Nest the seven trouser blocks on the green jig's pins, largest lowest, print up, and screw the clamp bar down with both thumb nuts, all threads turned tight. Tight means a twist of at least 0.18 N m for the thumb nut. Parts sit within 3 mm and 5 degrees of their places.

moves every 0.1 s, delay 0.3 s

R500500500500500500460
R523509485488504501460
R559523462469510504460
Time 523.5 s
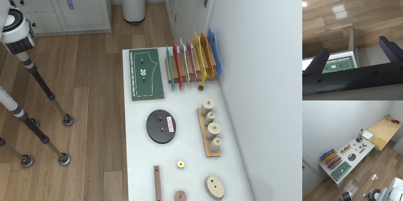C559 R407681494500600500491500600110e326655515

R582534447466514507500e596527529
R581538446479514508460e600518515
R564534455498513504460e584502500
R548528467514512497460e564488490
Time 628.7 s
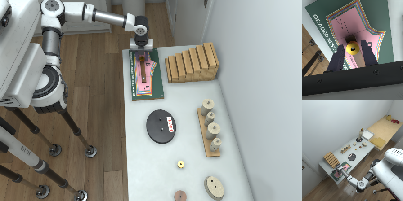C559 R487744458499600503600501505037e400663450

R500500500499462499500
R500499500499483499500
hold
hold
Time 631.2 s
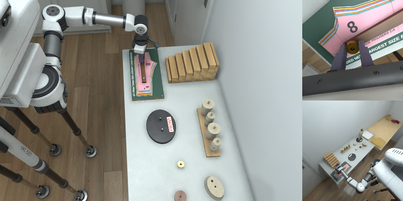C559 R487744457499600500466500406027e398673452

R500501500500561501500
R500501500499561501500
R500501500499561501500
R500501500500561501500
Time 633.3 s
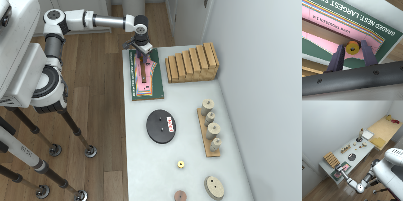C559 R487745457499600500425499567037e398678452

R500500500501440499500
R500500500500439499500
R500500500500439500500
R500500501500439500500e501498500
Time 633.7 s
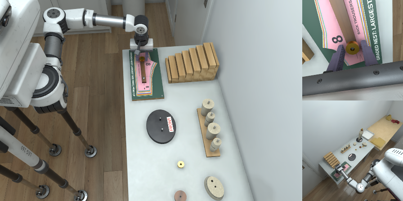C559 R487745457499600500401499489037e398676452

R500500500501439500500
R500500500501439499500
R500500500500440499500
R500500500500440499500
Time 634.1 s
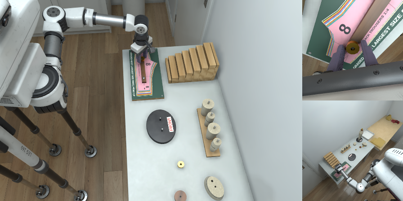C559 R487745457499600500443499418037e398674452

R500500500500439500500
R500499500500439500500
R500500500500439500500
R500500500501439500500
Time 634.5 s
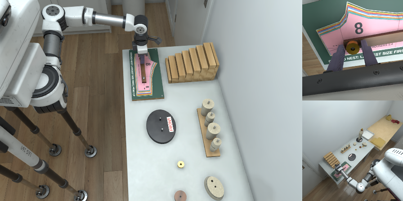C559 R487745457499600500512500401037e398672452

R500500500501439500500
R500500499500440500500
R500500500500440499500
R500499500501439500500
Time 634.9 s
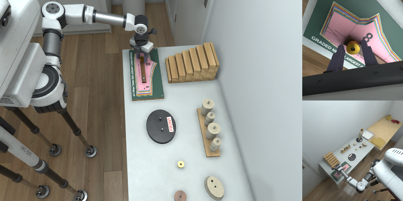C559 R487745458499600500588501453037e399668451

R500500500501439500500e502492498
R501500500500439500500
R500500500500443499463
R500500500500462500500
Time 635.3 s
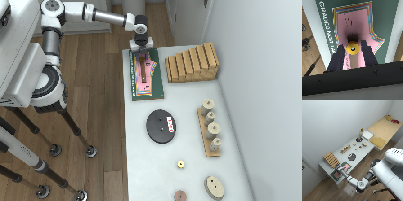C559 R486745457499600500597501524037e400664450

R500500500500484500500
R500500500500497500500
R500500500
hold
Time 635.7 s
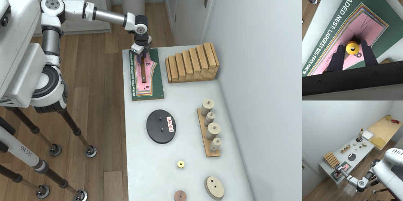C559 R487745457499600500554501584030e401661449

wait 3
R500500500500523500500
R500500500500547500500
R500500500500560500500
R500500500500560500500
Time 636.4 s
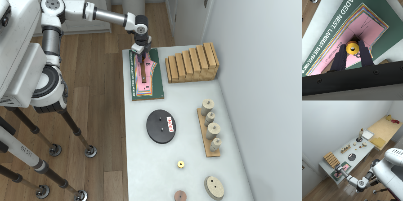C559 R487745457499600500555501584027e401661449

R500500500500561500500
R500500500500561501500
R500500500499561501500
R500500500499561501500e497512502
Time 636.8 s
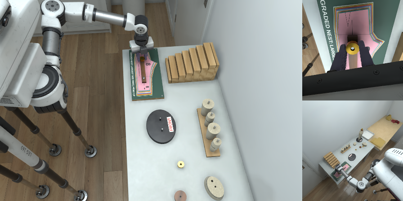C559 R487745457499600500598501518027e400664450

R500500500500561501500
R500500500500561500500
R500500500500561500500
R500500500500561501500
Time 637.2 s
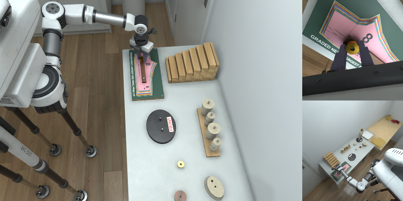C559 R487745457499600500579501438027e399668451

R500500500500560501500
R500500500500560501500
R500500500499561500500
R500500500499561500500
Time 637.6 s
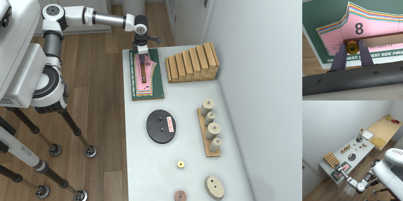C559 R487745457499600500506500400027e399672451

R500500500499561501500
R500500500500561501500
R500500500499561501500
R499500500499561501500
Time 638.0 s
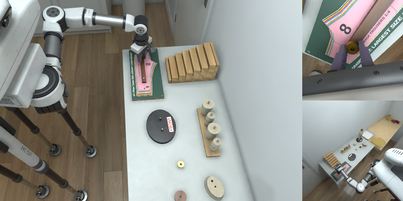C559 R487745457499600500430500429027e398674452

R499500500500561501500
R500500500500561501500
R500500500500561501500
R500500500500561501500
